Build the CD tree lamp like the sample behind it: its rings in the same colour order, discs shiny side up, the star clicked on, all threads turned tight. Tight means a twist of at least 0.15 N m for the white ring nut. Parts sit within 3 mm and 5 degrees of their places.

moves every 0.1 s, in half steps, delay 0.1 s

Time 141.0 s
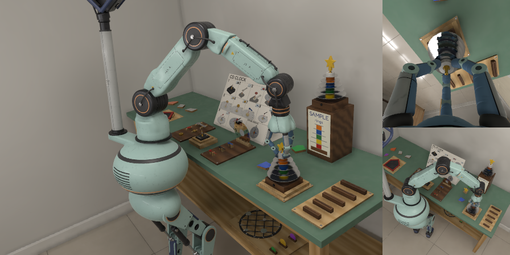C523 R561655518500600500578500438024t500480646i519509646m484510646e501548562

R501500502499612498500
R501500502500610500500i471489483m521484485
R500500500500610500500i470493484m519480486
R500498500499612498500i469498484m516475485
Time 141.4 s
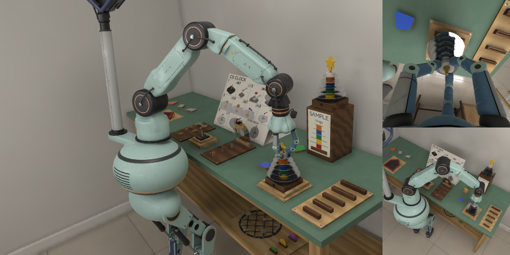C523 R561655519500600500518500402023t500481645i520503645m488517645e501548562

R500498500497606499500i468500484m514472485
R500500500500490500500i467502484m514471485
Rt501517491i467504484m513469485
hold
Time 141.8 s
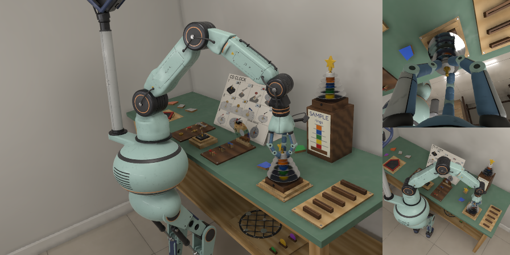C523 R561655518500600500480500402023t500481645i517504645m485516646e501548562

Rt501517491i471501485
Rt501517491i471501485m519471483
R498500501500504500500
R498502501500514500500t501517491i470502485m518470482
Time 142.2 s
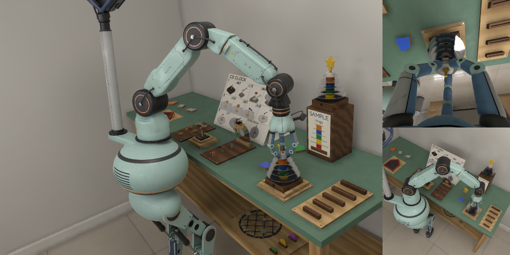C523 R561655518500600500482500402023t500481645i516505645m483515646e501548562

R496502501500526500500
R496500501500532500500t501517491i470504485m518469482
R496502501502534499500
R500500500500492500500t501517491m517467481
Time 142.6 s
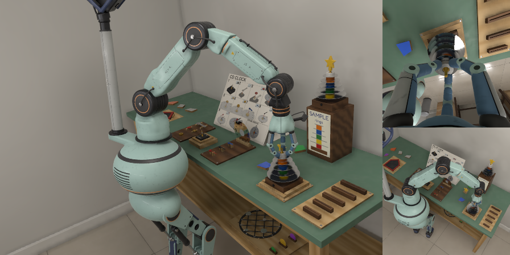C523 R561655518500600500466500406023t500481645i517505645m484516646e501548562

hold
hold
Rt501517491i471504486m519469481
hold
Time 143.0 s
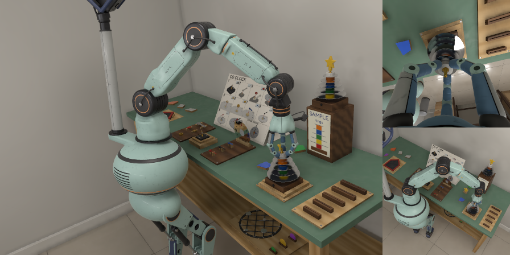C523 R562655518500600499474499404023t500481645i515506645m481513646e501548562

hold
hold
hold
Rt501517491i473503487
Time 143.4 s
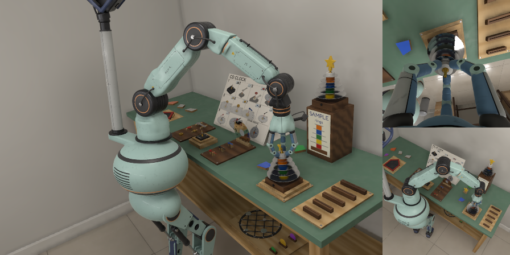C523 R562655518500600499474499404023t500481645i514507645m480513646e501548562

hold
R496500501500496500500
R496500501500486500500t501516492i476501488m522473482
R498500501500486500500t500508496i489498495m513488493
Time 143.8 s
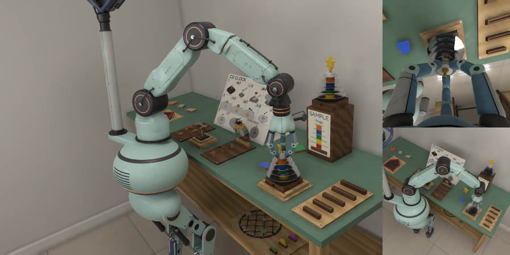C523 R562655518500600499477499403023t500481645i513508645m479511647e501548562

R498502501t500499500i501499500m501501500
R498502501502500499500t500498500i503500500m500502500
Rt500496500i504502500m498503500
hold
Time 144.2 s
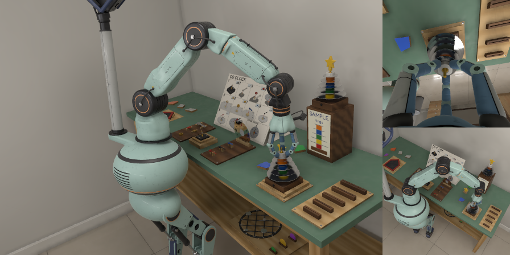C523 R562655518500600500482500402026t500479645i516508646m478513647e501548562

Rm499501500
hold
Ri499501499
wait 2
R500478500
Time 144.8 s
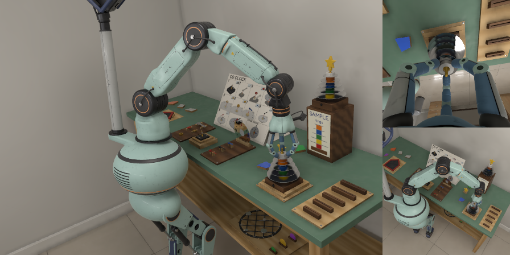C523 R561655518500600500482500402032t500476645i518510645m477514647e501548562

R500458506498502501500
R505462536497516497500i503502501m500499500
R515480571496530495500t500498501i504502501
R521500599495540493500
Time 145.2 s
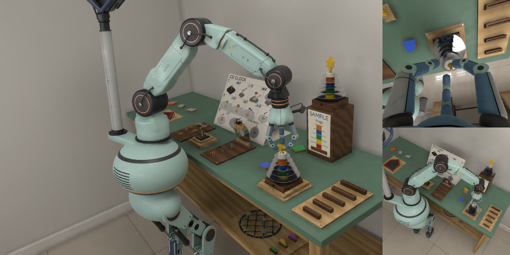C523 R562649524501600498474499403033t500476645i519511645m476514647e499544565

R524516611495546491500t500498501i501501501m502499499
R525526615496550491500t500499501i501501501m501499500
R525534615496550491500
R524542611495550491500
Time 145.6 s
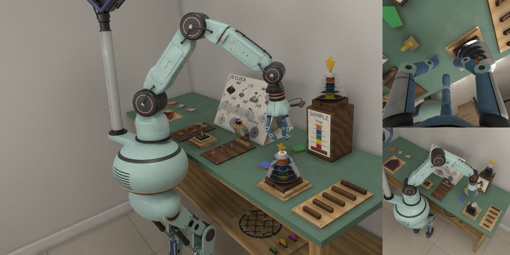C523 R568654550506600492439498421035t500474647i522513646m477513647e499541581

R524548607494550490500
R522548596496544491500
R516546582497538493500
R510544554498526494500
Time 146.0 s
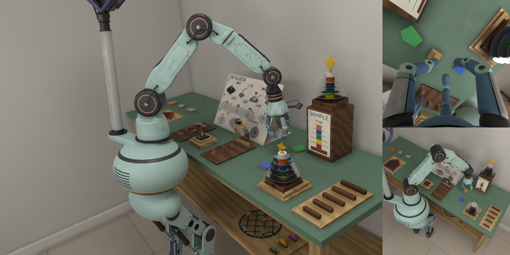C523 R573664571508599486416499445035t500474647i522513646m477513647e504544592

R506540526499512496500
R503524507
R501508502502502499500
hold
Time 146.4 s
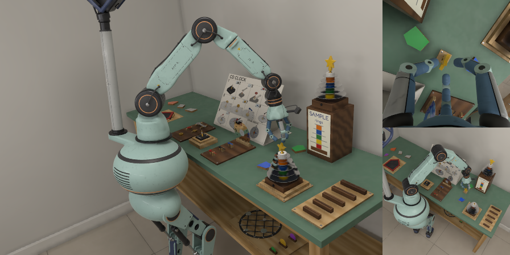C523 R573669575509598485413500450035t500474647i522513646m477513647e507547593

hold
R495512498500498500500
R490526497500496500500
R491534499
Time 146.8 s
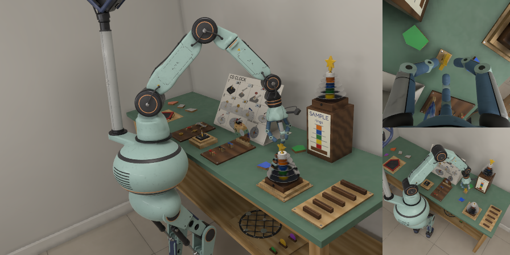C523 R572672574509598485414500449035t500474647i522513646m477513647e507548593

R496536500
R500534500
R501528502
R501516502
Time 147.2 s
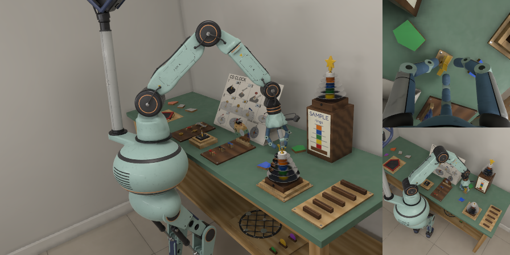C523 R572679574509598485414500449035t500474647i522513646m477513647e511552593

hold
R500500500
Rt500506500i495497500m506497500
Rt500512500i490494500m511494500
Rt500512500i490494500m511494500
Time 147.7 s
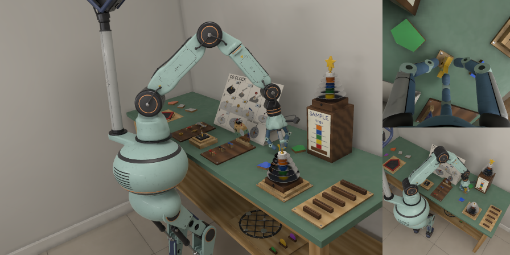C523 R572680575509598485414500449030t500477647i520512647m480512647e511552593

Rt500504499i495497498m506497498
Rt500513494i484491491m516491491
Rt500519489i478487485m523486484
Rt500522487i478486484m523486483
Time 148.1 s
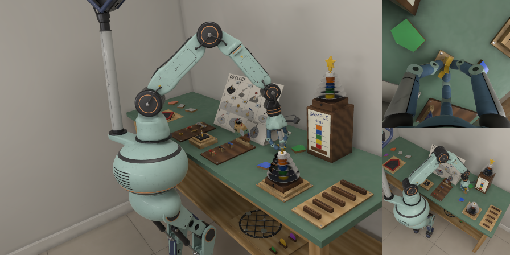C523 R572680575509598485414500449012t500485646i512507645m489507645e511552593

Rt500524485i482485485m518485484
Rt500523486i489486490m513486488
Rt500521488i490486491m512485489
Rt500520488i491486491m511485489
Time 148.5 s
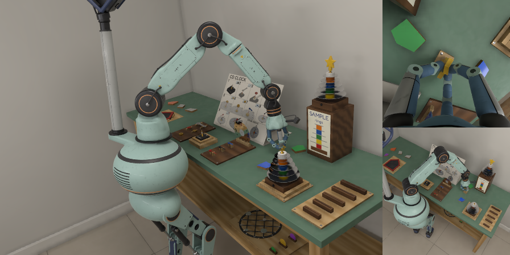C523 R572680575509598485414500449003t500486646i503506641m496506642e511552593

R500496500i492485492m510485490
R499478498i493485492m509485490
R496456491i494485493m508485490
R491444467i495485493m508485491
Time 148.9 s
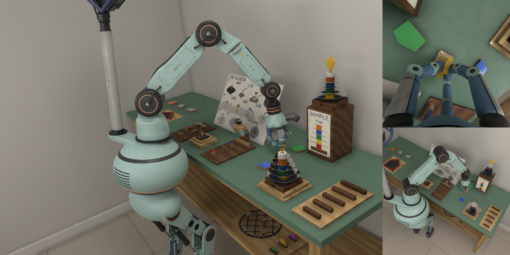C523 R572675574509598485414500449002t500486646i503506642m496506643e509549593

R487440439
R481436413i497485494m507484492
R476432400501500502500
R475430396i498485495m505484492
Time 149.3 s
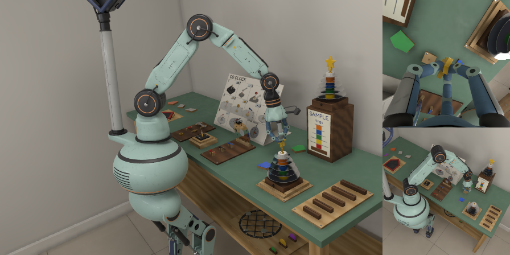C523 R568661557509599486414501449002t500485646i503505642m496505643e501542585

R475430396
R477428395i499485495m504484492
R476432398i500485495m503484493
R477436402500502500500i500485496
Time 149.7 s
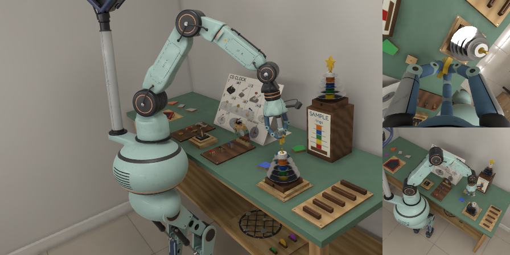C523 R563646534509599486414501449002t500485646i504505642m496505643e493536577

R480444415i501485496m502484493
R486466437t500522487
R491490461
R497500482
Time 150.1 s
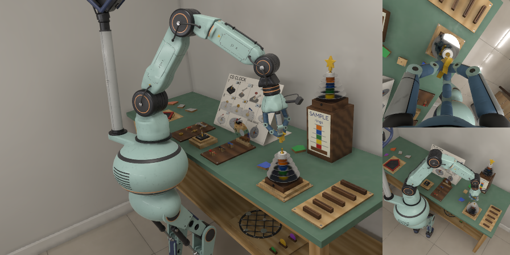C523 R559638521509599487414501450003t500485646i504505642m495505643e490535572

R500500494
hold
Rt500523486
R500504500
R499516496499500498500
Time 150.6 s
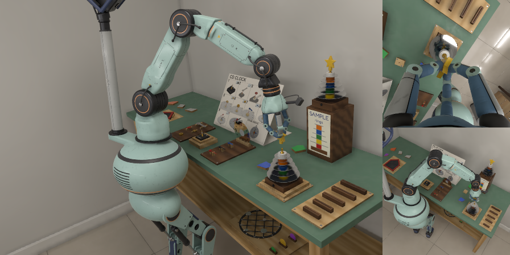C523 R559638519509599486414501450003t500485646i504505642m495505643e490536571

R497528493499500496500
R497528493499500496500
R499524496
R500514500
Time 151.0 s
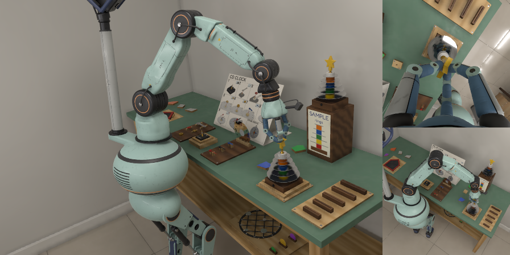C523 R559643518511598485414502450003t500485646i504505642m495505643e492537570

Rt500524485
hold
hold
R500504500
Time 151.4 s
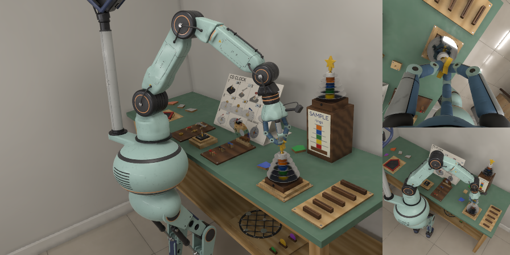C523 R559645518511598485414502450003t500485646i504505642m495505643e492537570

R500510500
R500512500t500525484
R500516500i499484495m503483493
R500520500t500527482i498483494m504482492
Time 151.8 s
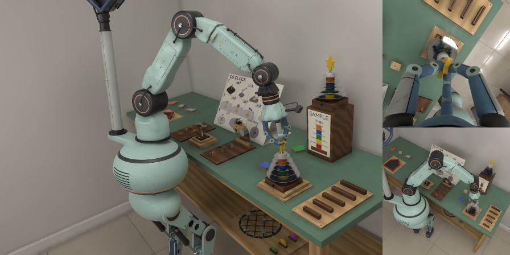C523 R559645518512598485414503450003t500485646i504505642m495505643e492537570

R498520501m505481492
Rt500524487i481487484m520487483
R500520500t500525486i480487483m520486482
Rt500525485i480486482m521486481
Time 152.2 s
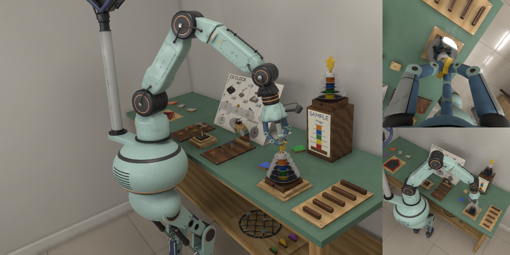C523 R559645518512598485414503450003t500485645i504506642m496505642e492538570

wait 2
R497514499
R497508499t500525485i479485482m521484480
R497504499m521484480
R497500499i479484481
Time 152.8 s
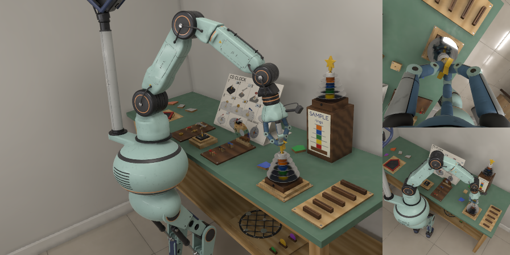C523 R559645518512598485414503450003t500486645i504506641m496506642e492538570

R497498499
hold
R498500501
Ri480485482
hold
hold
R500498500
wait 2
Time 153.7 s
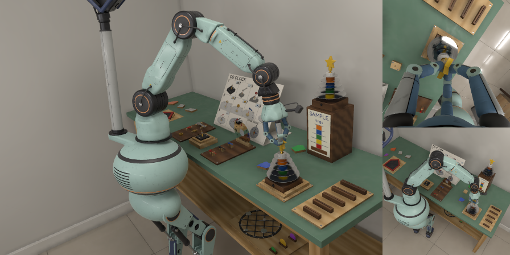C523 R559645518511598485414502450003t500486645i503506641m496506642e492537570

R498498501
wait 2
R500498500
Rt500519489i485488487m516488486
R500500500t500507497i495496496m506495496
R500498500t500499500i501500500m499500500
R498480501t500497500i503502500m497501500
R496458501t500496499i504502500m495502500
R482440509498500494500t500490500i511505503m488505502
R467434519498500488500i511504504
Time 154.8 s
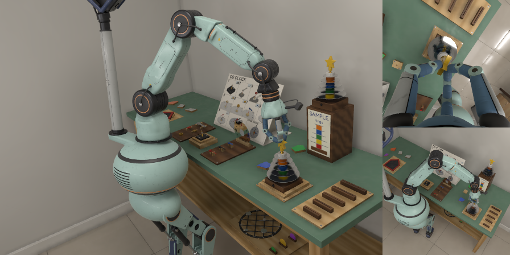C523 R559641518511598485414503450009t500482646i506508642m493507643e490536571

R448442531498498484500t500482501i521509504m480510503
R437454537497496480500t500487501i519508502m482509502
R446468532497498482500i515507501
R462480523498498488500
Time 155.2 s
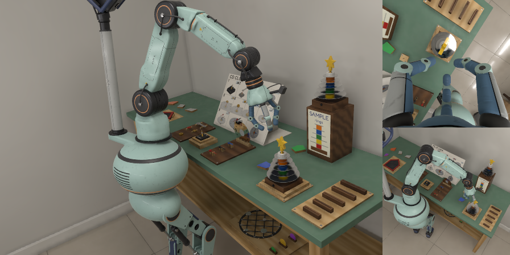C523 R547627525526595483416513448051t500464647i527516646m472517646e471524583

R483492511
R494498502m498500500
R500500500
hold
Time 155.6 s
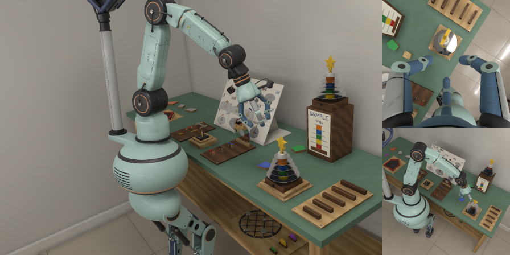C523 R544626527529594482416516447059t500462647i532519646m468519646e467523585

hold
hold
hold
hold
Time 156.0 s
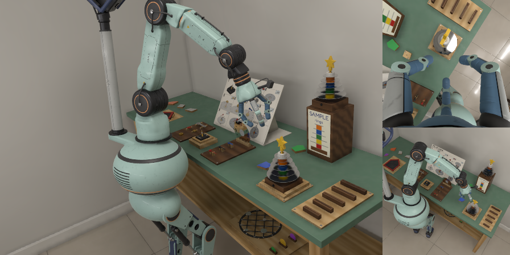C523 R544625527529594482416516447059t500462647i532519646m467519646e468523585

hold
hold
hold
hold
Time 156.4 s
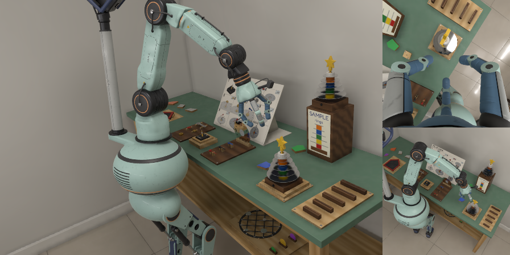C523 R544625527529594482416516447059t500462647i532519646m467519646e468523585

done
